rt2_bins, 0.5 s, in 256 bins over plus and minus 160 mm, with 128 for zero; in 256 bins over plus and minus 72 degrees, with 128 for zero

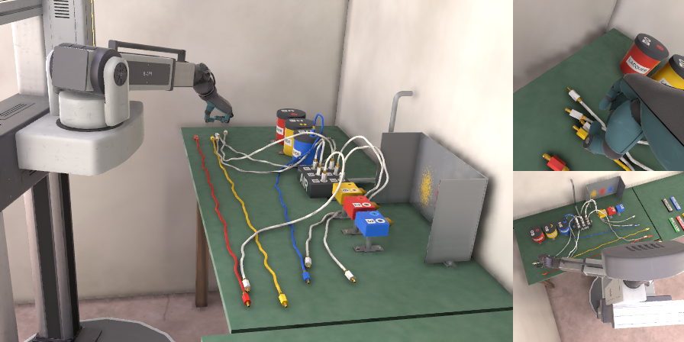R 236 691 866, -19 19 -96, 89 45 -9, 8, tips 17 29 104, 18 67 105, 6 36 87, -9 32 78, -18 32 70. Base. Camera 611 -1306 1518, -10 92 -38, 99 13 5

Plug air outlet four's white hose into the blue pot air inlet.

0 126 133 113 128 132 125 233 128 128 128 128 128 128 128 128 128 128 128 128 128 128 128 128 128 128
